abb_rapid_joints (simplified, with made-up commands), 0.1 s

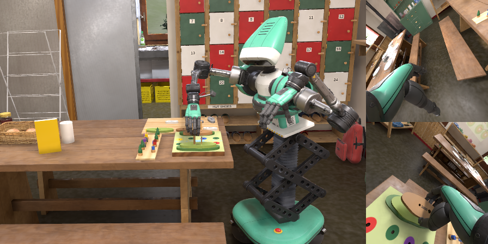R joints 118 30 -104 100 104 -44 -5, 513 48 117, 0 0 -100, 32 95 0, 45, tips 15 16 124, 21 76 125, 4 74 125, -13 73 122, -27 71 109. L joints -26 71 85 105 88 -98 -4, 374 544 285, -1 0 -100, -100 0 1, 96, tips 15 12 123, 21 -106 124, 4 -106 125, -13 -107 122, -28 -104 102. Torso joints 152. Base. Camera 1088 1705 693, -28 -92 -29, -95 30 -3
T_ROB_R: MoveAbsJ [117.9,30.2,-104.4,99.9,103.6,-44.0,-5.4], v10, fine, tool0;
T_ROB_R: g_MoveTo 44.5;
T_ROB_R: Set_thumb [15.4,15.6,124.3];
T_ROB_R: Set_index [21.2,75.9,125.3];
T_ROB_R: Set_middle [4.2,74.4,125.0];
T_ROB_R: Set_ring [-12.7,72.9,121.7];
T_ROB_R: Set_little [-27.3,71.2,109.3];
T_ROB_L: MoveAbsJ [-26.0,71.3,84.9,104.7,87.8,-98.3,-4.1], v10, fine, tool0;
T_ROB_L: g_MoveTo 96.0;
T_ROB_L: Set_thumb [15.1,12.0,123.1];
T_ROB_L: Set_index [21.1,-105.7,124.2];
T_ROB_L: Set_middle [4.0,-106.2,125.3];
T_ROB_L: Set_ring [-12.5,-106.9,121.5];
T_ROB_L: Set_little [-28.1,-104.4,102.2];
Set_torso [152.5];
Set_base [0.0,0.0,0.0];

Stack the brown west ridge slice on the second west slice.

T_ROB_R: MoveAbsJ [117.6,30.3,-104.7,100.1,103.0,-43.6,-5.2], v30, fine, tool0;
T_ROB_R: g_MoveTo 29.6;
T_ROB_R: Set_thumb [16.7,41.5,118.3];
T_ROB_R: Set_index [20.7,60.8,122.3];
T_ROB_R: Set_middle [3.8,68.2,123.9];
T_ROB_R: Set_ring [-11.9,69.8,120.7];
T_ROB_R: Set_little [-27.2,71.1,109.3];
